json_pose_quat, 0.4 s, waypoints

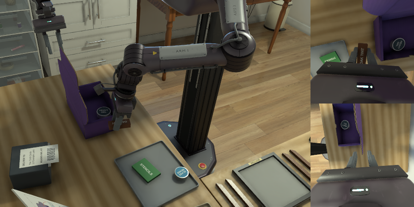R 597 -57 1031, -4 37 -93, 100 1 -4, 31. L 496 286 900, 21 -6 -98, -23 -97 0, 27. Base. Camera 788 1008 1623, -41 -66 -63, -88 48 7
{"right": {"position": [0.597, -0.057, 1.031], "rotation": [0.148, -0.693, -0.695, -0.121], "gripper": 0.031}, "left": {"position": [0.496, 0.286, 0.900], "rotation": [0.015, 0.987, -0.117, 0.110], "gripper": 0.027}, "base": [0.000, 0.000, 0.000]}

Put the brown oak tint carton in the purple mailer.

{"right": {"position": [0.597, -0.057, 1.030]}, "left": {"position": [0.532, 0.199, 0.898], "rotation": [0.003, 0.993, -0.020, 0.112], "gripper": 0.025}}
